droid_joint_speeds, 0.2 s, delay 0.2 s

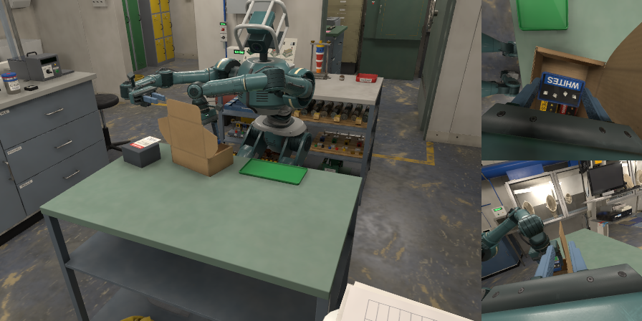R joints 92 43 -88 65 -2 67 97, 580 -121 277, 2 100 -1, 100 -2 -4, 28. L joints 112 10 -109 78 -72 93 -29, 493 58 112, 0 24 -97, 100 -2 -1, 79. Torso joints 251. Base. Camera 1468 1010 706, -69 -56 -45, -62 78 -3

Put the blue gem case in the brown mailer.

[0.00, 0.01, 0.00, 0.01, 0.00, 0.00, 0.00, 0.75, -0.28, 0.01, -0.15, 0.07, -0.20, -0.27, 0.14, 0.37, 0.000, 0.000, 0.000, 0.00]
